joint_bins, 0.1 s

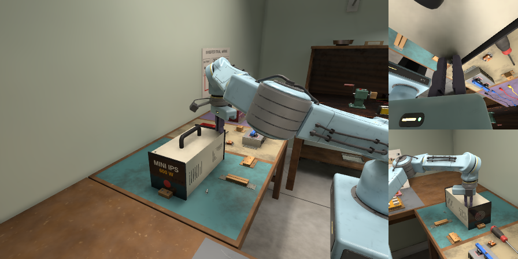R joints -49 73 -97 99 34 115 34, 569 33 934, 0 0 -100, 82 -57 0, 12. Torso joints 456. Camera 277 684 1209, 48 -79 -37, -86 -52 -1

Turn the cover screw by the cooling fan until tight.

127 122 135 128 128 118 97 77 128
